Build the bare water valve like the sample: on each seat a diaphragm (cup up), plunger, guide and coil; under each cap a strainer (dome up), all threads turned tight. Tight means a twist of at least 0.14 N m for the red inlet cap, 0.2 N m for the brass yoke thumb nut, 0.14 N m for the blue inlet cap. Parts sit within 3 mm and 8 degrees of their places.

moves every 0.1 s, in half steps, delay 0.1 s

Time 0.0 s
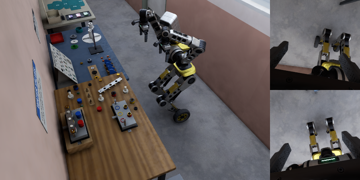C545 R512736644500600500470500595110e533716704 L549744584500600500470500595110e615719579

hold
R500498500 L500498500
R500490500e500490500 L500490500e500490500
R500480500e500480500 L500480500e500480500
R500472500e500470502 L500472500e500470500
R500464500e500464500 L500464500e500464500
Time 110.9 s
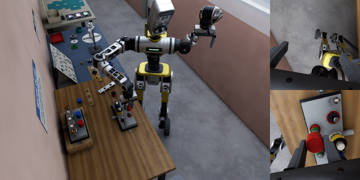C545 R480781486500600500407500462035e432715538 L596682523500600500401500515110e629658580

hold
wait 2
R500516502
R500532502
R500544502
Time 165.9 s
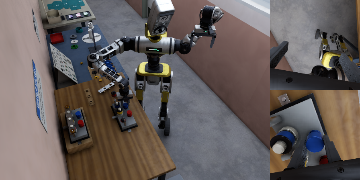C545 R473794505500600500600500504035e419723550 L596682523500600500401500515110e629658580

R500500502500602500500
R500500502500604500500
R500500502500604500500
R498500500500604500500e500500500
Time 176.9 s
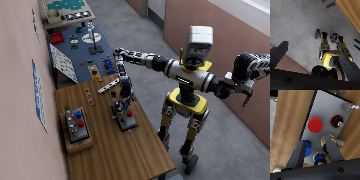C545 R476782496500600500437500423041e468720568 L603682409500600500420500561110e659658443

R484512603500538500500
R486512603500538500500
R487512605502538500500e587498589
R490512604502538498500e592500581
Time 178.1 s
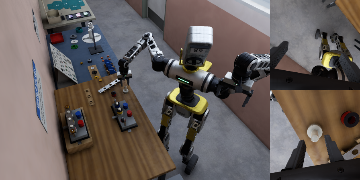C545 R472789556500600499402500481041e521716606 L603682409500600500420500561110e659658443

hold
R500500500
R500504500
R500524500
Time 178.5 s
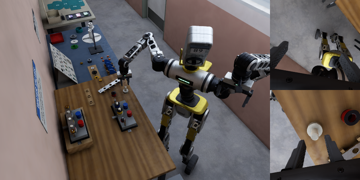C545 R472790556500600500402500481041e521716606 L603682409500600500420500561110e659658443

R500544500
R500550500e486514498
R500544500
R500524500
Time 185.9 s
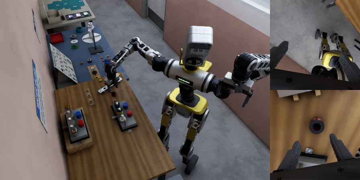C545 R448794546500600500564500577062e496720597 L603682409500600500420500561110e659658443

R496528512502486502500
R499508504502496500500
hold
hold
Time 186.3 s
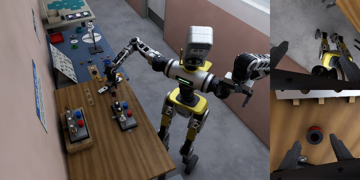C545 R448797548500600501559500581062e496719596 L603682409500600500420500561110e659658443

hold
hold
R498500498
R499500496
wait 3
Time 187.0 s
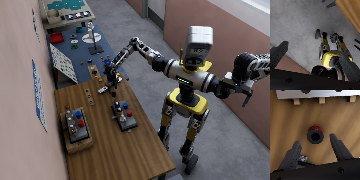C545 R448797548500600501559500581062e496720596 L603682409500600500420500561110e659658443

R502520500
R502540502
R500544502
R500536500
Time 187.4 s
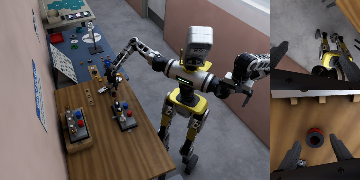C545 R448805548500600501559500581062e493719595 L603682409500600500420500561110e659658443

R500520500
hold
hold
R500500500500500500473
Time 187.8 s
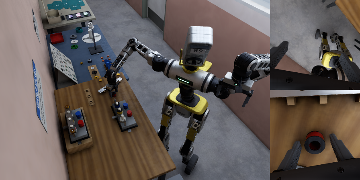C545 R448807548500600501559500581062e492719594 L603682409500600500420500561110e659658443

hold
hold
hold
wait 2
R500474498
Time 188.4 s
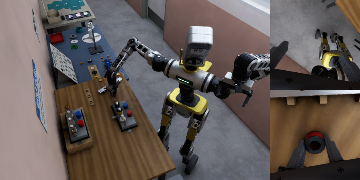C545 R448806548500600501559499581039e492719594 L603682409500600500420500561110e659658443

R501446494e520504513
R507424479500496500500e516504512
R511412461500492500500e505500505
R518414444500490500500e487500492
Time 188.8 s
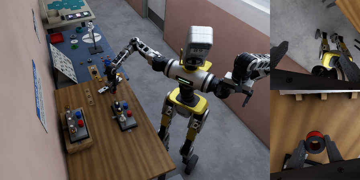C545 R449791543499600500557500582039e495720596 L603682409500600500420500561110e659658443

R520424428500488500500e470500482
R524438418500488498500e456502470
R527448411500488498500e447504460
R527458405500488500500
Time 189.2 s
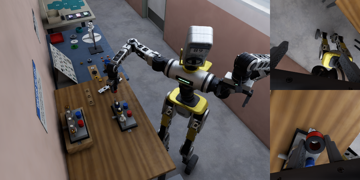C545 R454776526500600501549499587039e486720590 L603682409500600500420500561110e659658443

R528464403498488500500
R530472401498488500500
R530480399500488500500
R531488397500486500500
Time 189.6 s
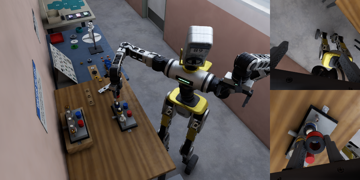C545 R462770500499600501539500592039e472719574 L603682409500600500420500561110e659658443

R531496397500486498500
R530506399498488500500
R527518405498490500500
R520530428498494500500
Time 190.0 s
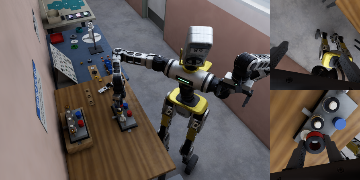C545 R468772479500600501531499595039e462718553 L603682409500600500420500561110e659658443

R512536455500496500500
R507524481
R503508496
hold
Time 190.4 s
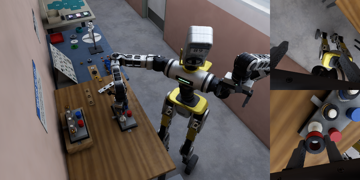C545 R469776475500600501530499595039e461720546 L603682409500600500420500561110e659658443

hold
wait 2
R500500502
hold
R500500502
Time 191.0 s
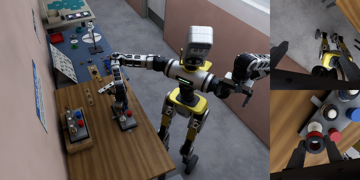C545 R469776475500600501530499595039e461720547 L603682409500600500420500561110e659658443

hold
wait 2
R500516500
R500532498e498500500
R502536498
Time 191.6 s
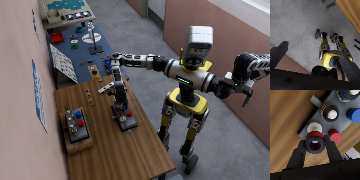C545 R469780475500600501530499595039e461720546 L603682409500600500420500561110e659658443

R500534500
R500540500
R500546500
R500542500
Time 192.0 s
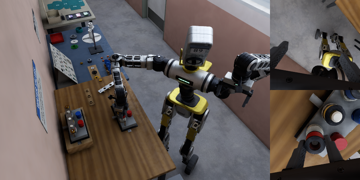C545 R469789475500600501530499595039e461722545 L603682409500600500420500561110e659658443

R500532500
R500516500
hold
hold
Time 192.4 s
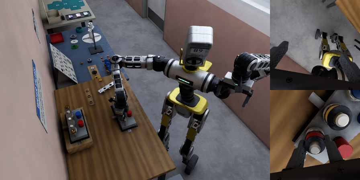C545 R469793475500600501530499595039e461724545 L603682409500600500420500561110e659658443

R500502500500500500510
R500502500498500500509
hold
hold
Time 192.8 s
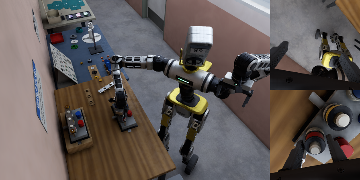C545 R469794475500600500530500595048e461724545 L603682409500600500420500561110e659658443

R500496500
R500478500
R500454500500502500500
R499430506500510500500
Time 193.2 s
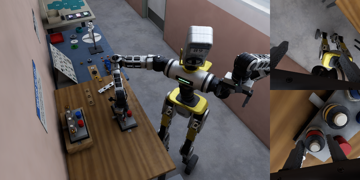C545 R469788475500600500530500595048e461722546 L603682409500600500420500561110e659658443

R496420518500520500510
R485444548500530500500
R475478581502540500500
R471500595502550500500
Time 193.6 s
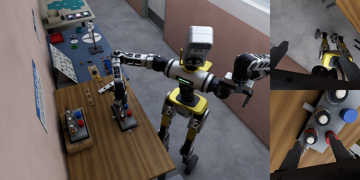C545 R466777486500600500551500586058e464719558 L603682409500600500420500561110e659658443

R471508595500556500500
R471512595500560500500
R473514595500560500500
R473516595500558500500
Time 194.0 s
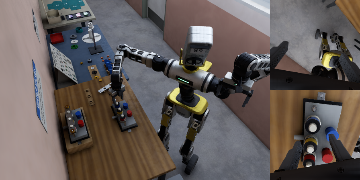C545 R460779507500600500583500555058e475719578 L603682409500600500420500561110e659658443

R471518595502560500500e556500564
R471520593500560500500e556502558
R471520593500558500500e555502552
R471520593500558500500e554496544
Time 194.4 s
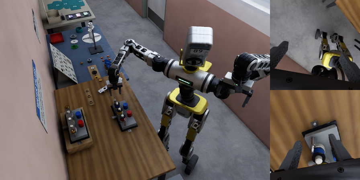C545 R453783528500600500599500512058e488719591 L603682409500600500421500561110e659658443

R473522593500560500500e550498535
R473524593500560500500e544500528
R471526591502560500500e537500523
R471526591502558500500e532500519
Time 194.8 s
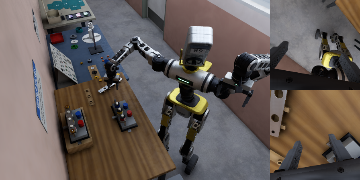C545 R447788549500600500594500466058e498719598 L603682409500600500420500561110e659658443

R473528591500556500500e528502516
R473532589500552500500e520502513
R472534585500542500500e511502508
R478534568502528500500e502504502
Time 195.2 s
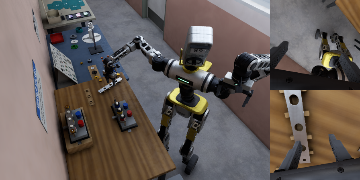C545 R441795569500600499574499433058e503719600 L603682409500600500420500561110e659658443

R488530545502518500500e502506500 Le498500500
R493516521
R497504506
hold
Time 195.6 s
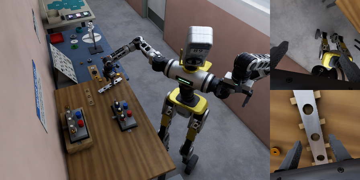C545 R440800575500600500568500427058e502720600 L603682409500600500420500561110e659658443

hold
hold
hold
R500512500
R500526500
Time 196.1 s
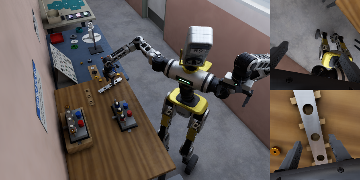C545 R440800575500600500568500427058e502720600 L603682409500600500420500561110e659658443

R500528498
R500524498
R500516500
hold
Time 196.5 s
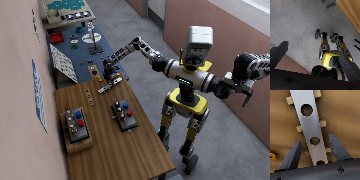C545 R440806575500600500568500427058e500721599 L603682409500600500420500561110e659658443

hold
R500498500500500502460
R500500500500500502460
R500500500500500500460
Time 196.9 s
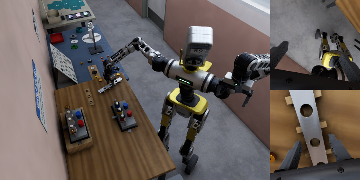C545 R440806575499600500568501427041e501721599 L603682409500600500420500561110e659658443

R500500500500500498490
R500500500500500500490
R500500500500500500490
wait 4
R500478498
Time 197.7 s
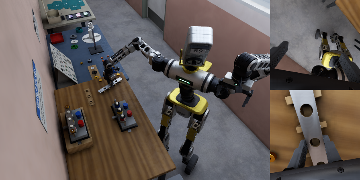C545 R440806575500600500568500427035e501721599 L603682409500600500420500561110e659658443

R503454490500498500500
R508436469500488500500e517492508
R515426448500478500500e509498507
R520430430500472500500
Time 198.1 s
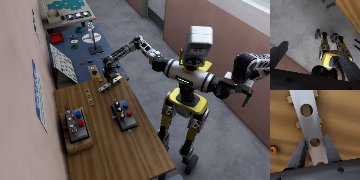C545 R441795570499600500573500432035e503719600 L603682409500600500420500561110e659658443

R523444420500466500500
R524454415500462500500
R525460411500460498500
R525466409500460498500e462504481
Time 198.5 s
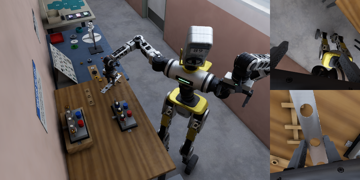C545 R446783552499600500589501453035e499717598 L603682409500600500420500561110e659658443

R527470407498460500500e459508476
R527472407498460500500e454506469
R527474407500460500500
R527478405500460500500
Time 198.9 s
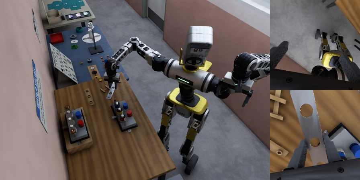C545 R452777532500600500599500483035e488718591 L603682409500600500420500561110e659658443

R525480405500460500500
R527484405500460500500
R527488405498460500500
R527492405498464500500
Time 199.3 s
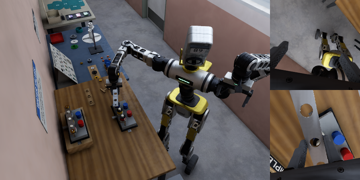C545 R458773510500600501599500515035e475718578 L603682409500600500420500561110e659658443

R527496407500470500500
R520504426500478500500
R513512449498488500500
R507508477498496500500
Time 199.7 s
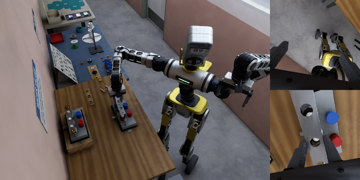C545 R463774491500600500594500535035e466719563 L603682409500600500420500561110e659658443

R503502494
R500498500500500500500
hold
R500502500
R500520502
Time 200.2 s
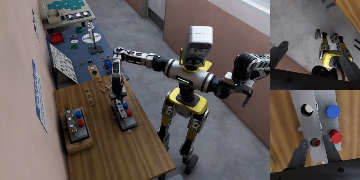C545 R463774490500600500593500536035e466720562 L603682409500600500420500561110e659658443

R500540502500498500500
R500544500
R500540500
R500538500
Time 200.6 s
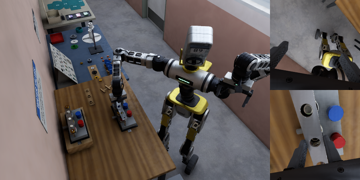C545 R463783490500600500593500536035e466721562 L603682409500600500420500561110e659658443

R500534500
R500518500
R500504500
hold
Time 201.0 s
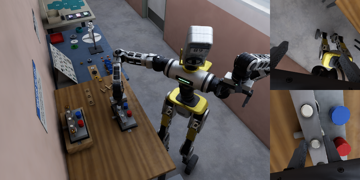C545 R463789490500600500593500536036e465722561 L603682409500600500420500561110e659658443

hold
R502502500500500500510
R502502500500500500508
R500498502
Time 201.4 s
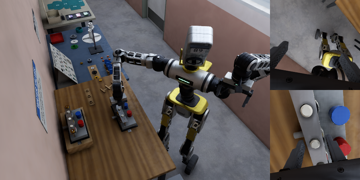C545 R463789490500600500593500537043e465722561 L603682409500600500420500561110e659658443

R495478507
R489462519
R477466551500496500500
R462480582500494500503
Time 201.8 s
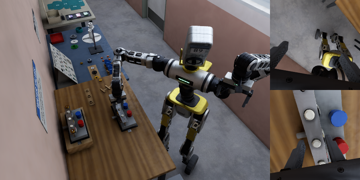C545 R461783496500600500593500538043e468720567 L603682409500600500420500561110e659658443

R456494595500492500500
R456504595500492500500e547492567
R454510595500490500500e546496559
R454512595502490500500e545496553
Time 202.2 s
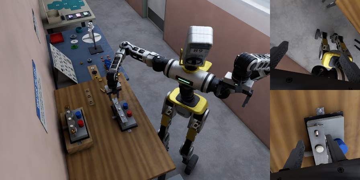C545 R451783517500600500590500544046e479718583 L603682409500600500420500561110e659658443

R456516595502488500500e543494542
R454518595500488500500e539494536
R454518595500488500500e534496529
R457520593500488500500e527496522
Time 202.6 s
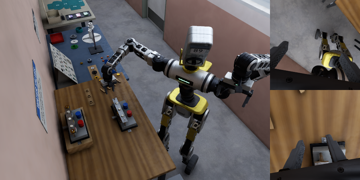C545 R440788541500600500585500552046e488717591 L603682409500600500420500561110e659658443

R457522593502490500500e522500517
R457522593502490500500
R457522593500488502500
R457522593500488502500
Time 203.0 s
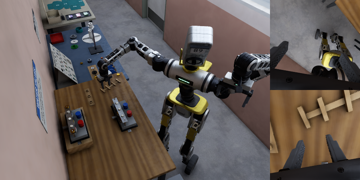C545 R430793562500600500581500559046e492717594 L603682409500600500420500561110e659658443

R457524593502488500500
R455524593502488500500
R455524593500490500500e480512487
R457524589500492500500e473516480
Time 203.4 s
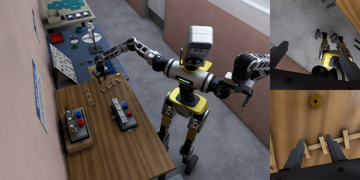C545 R421798583501600499576500565046e489718591 L603682409500600500420500561110e659658443

R465520574500494502500e473514478
R474516555502496502500
R486508528
R495502507
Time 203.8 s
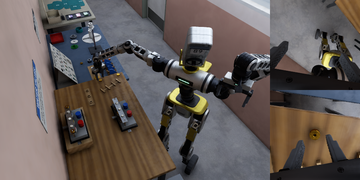C545 R416801593500600500574500567046e484721587 L603682409500600500421500561110e659659443

hold
hold
R500516500
R500532500
R498534500
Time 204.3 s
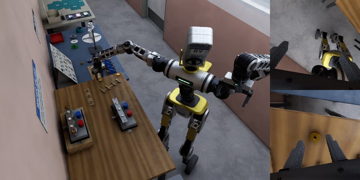C545 R416803593500600500574500567046e482721586 L603682409500600500420500561110e659659443

R500530500
R500518500
hold
hold
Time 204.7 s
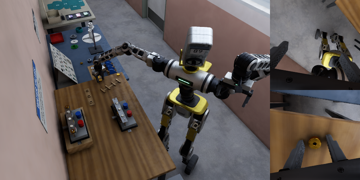C545 R416808593500600500574500567046e480722584 L603682409500600500420500561110e659659443

R500500500500500500470
hold
hold
hold
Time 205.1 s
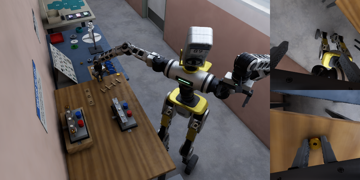C545 R416808593500600500574500567025e480722584 L603682409500600500420500561110e659659443

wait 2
R505482491500498500500
R513464476500496498500
R525456451500488498500
R532456428500478500500e539488536
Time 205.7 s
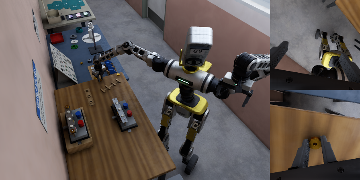C545 R418803589500600500572500569025e485719589 L603682409500600500420500561110e659658443

R538458416500470500500e534492529
R538462412498464500500e526492516
R541466411498456500500e515494510
R541468411500452498500e507496505
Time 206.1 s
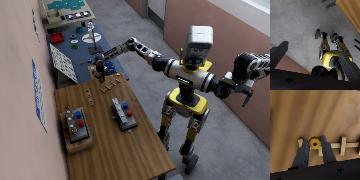C545 R427793568499600500549500587025e491718594 L603682409500600500420500561110e659658443

R541470411500450498500e500500500
R541470409498448500500
R541472409498448500500
R541472411500448498500
